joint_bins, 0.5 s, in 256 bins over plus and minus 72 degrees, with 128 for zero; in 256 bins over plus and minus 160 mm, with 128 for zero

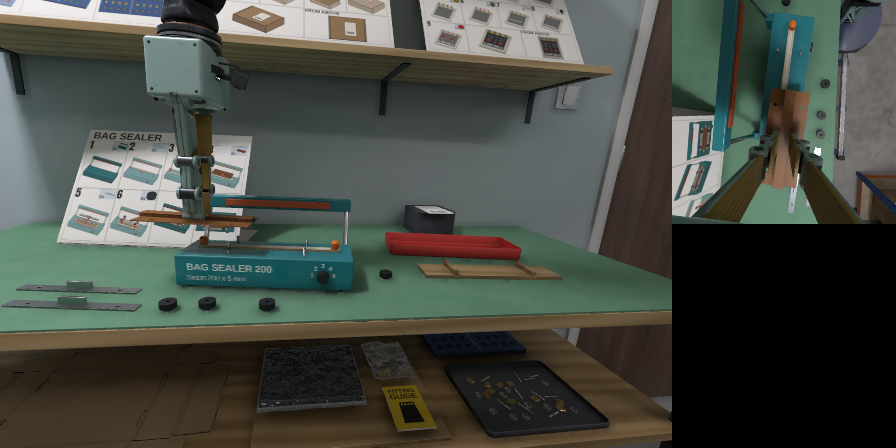R joints 34 36 95 0 48 153, 701 -454 139, 2 -1 -100, 13 99 0, 20. Torso joints 25. Base. Camera 540 101 237, -14 -96 -23, -99 13 4

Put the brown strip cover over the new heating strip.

135 119 149 128 116 121 15 128 128 128 128
